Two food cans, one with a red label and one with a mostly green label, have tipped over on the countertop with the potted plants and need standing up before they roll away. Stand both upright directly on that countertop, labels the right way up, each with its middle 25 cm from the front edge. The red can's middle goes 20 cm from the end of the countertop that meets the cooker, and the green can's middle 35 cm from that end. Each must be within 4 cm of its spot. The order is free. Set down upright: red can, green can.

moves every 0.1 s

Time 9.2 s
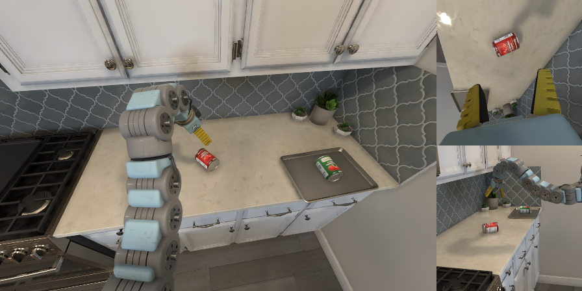C547 R480612375524590537435486575092e465583302 E492547

hold
B502500504
B506500514
B511500528
B516500542
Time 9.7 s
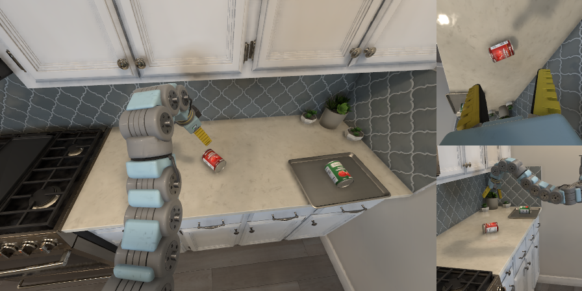C547 R481612375524590538435486575092e467583302 E492547

B521499553
B525497562
B528496568
B529495572
B529494573
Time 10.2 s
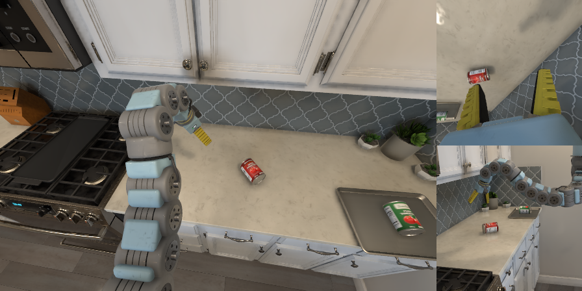C547 R480612375524590538435486575092e465583302 E492547

B527492571
B524491566
B521492558
B517492548
B512493536
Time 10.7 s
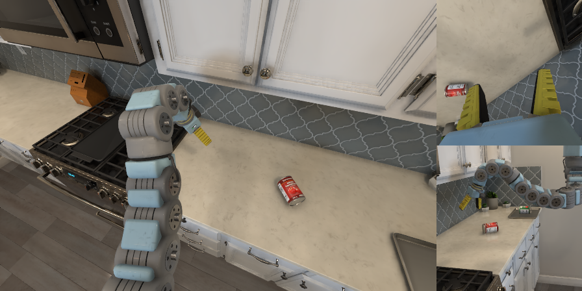C547 R480612375524590537435486575092e466583302 E492547

B508496523
hold
hold
hold
hold
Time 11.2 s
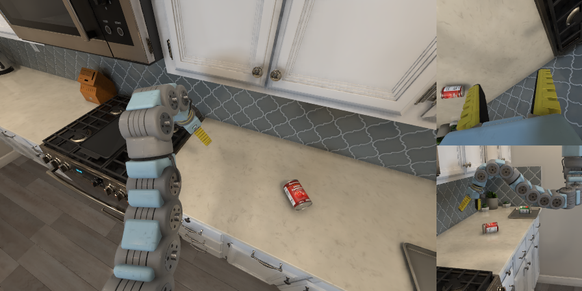C547 R480612375524590537435486575092e465583302 E492547

hold
hold
R518512502501511499500
R535525503501521498500
R543529502501525497500
R542527501502525497500
